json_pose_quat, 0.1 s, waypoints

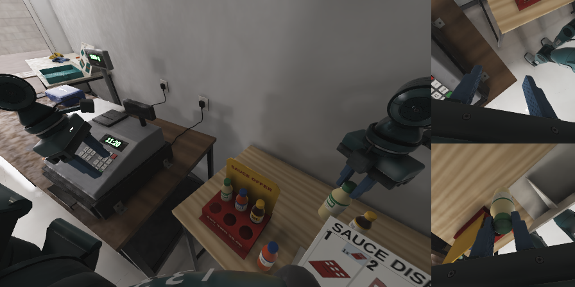R 441 -154 305, 1 0 -100, -76 -65 -1, 25. L 276 429 306, 20 -28 -94, -84 -54 -2, 61. Base. Camera 108 33 627, 71 30 -64, 39 -92 0
{"right": {"position": [0.441, -0.154, 0.305], "rotation": [0.001, -0.909, 0.417, -0.004], "gripper": 0.025}, "left": {"position": [0.276, 0.429, 0.306], "rotation": [0.076, 0.864, -0.472, 0.156], "gripper": 0.061}, "base": [0.000, 0.000, 0.000]}

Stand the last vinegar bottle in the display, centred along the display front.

{"right": {"position": [0.426, -0.092, 0.305], "rotation": [0.004, -0.958, 0.286, -0.002], "gripper": 0.019}}
